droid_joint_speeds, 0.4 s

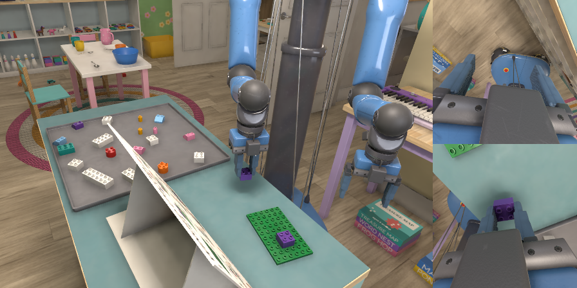R joints -17 15 95 0 -111 -12, 501 -85 876, 0 -1 -100, 49 -87 0, 30. L joints 2 10 100 0 -110 -2, 491 228 865, 0 0 -100, 0 -100 0, 94. Torso joints 700. Base. Camera 1198 21 1394, -82 -23 -53, -29 96 4

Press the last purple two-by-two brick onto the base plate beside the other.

[-0.19, 0.61, -0.95, 0.00, 0.33, -0.04, 1.00, 0.00, 0.00, 0.00, 0.00, 0.00, 0.00, 0.00, 0.000, 0.000, 0.000, 0.000]
